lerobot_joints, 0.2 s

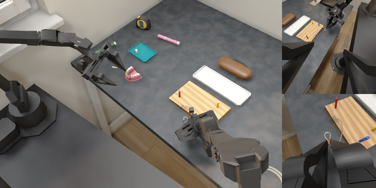R joints 49 27 109 81 6 80, 396 -55 72, 37 57 -73, 91 -38 16, 5. L joints 34 -17 129 52 38 98, 310 185 257, 22 -73 -65, -97 -19 -12, 66. Camera -187 -449 1100, 44 47 -77, 63 -77 -11
{"right_j1.pos": 48.8, "right_j2.pos": 27.4, "right_j3.pos": 109.2, "right_j4.pos": 80.6, "right_j5.pos": 5.7, "right_j6.pos": 79.9, "right_grip.pos": 8, "left_j1.pos": 33.7, "left_j2.pos": -17.0, "left_j3.pos": 129.4, "left_j4.pos": 51.9, "left_j5.pos": 37.9, "left_j6.pos": 97.7, "left_grip.pos": 100}

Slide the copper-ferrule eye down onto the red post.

{"right_j1.pos": 50.2, "right_j2.pos": 27.6, "right_j3.pos": 107.9, "right_j4.pos": 80.4, "right_j5.pos": 2.0, "right_j6.pos": 83.3, "right_grip.pos": 1, "left_j1.pos": 33.7, "left_j2.pos": -17.0, "left_j3.pos": 129.4, "left_j4.pos": 51.9, "left_j5.pos": 37.9, "left_j6.pos": 97.7, "left_grip.pos": 100}
